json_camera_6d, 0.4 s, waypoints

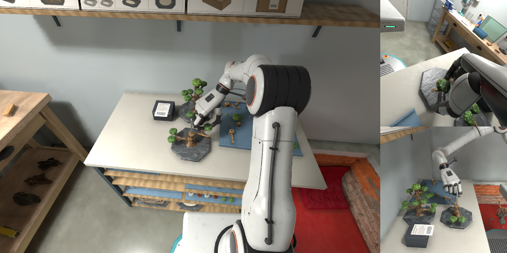R 88 9 846, 5 73 68, -92 30 -26, 21, tips 24 37 154, 24 96 156, 9 64 89, -14 61 79, -31 59 72. Base. Camera 786, 0 -65 -76
{"arm": {"position": [0.088, 0.009, 0.846], "rotation": [0.390, 0.613, -0.687, -0.919, 0.299, -0.256], "gripper": 0.021, "thumb": [0.024, 0.037, 0.154], "index": [0.024, 0.096, 0.156], "middle": [0.009, 0.064, 0.089], "ring": [-0.014, 0.061, 0.079], "little": [-0.031, 0.059, 0.072]}, "base": [0.000, 0.000, 0.000]}

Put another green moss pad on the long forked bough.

{"arm": {"position": [0.095, 0.025, 0.854], "rotation": [0.389, 0.613, -0.688, -0.920, 0.297, -0.256], "gripper": 0.007, "thumb": [0.025, 0.045, 0.152], "index": [0.025, 0.089, 0.154], "middle": [0.009, 0.064, 0.089], "ring": [-0.014, 0.062, 0.079], "little": [-0.030, 0.059, 0.073]}, "base": [0.000, 0.000, 0.000]}
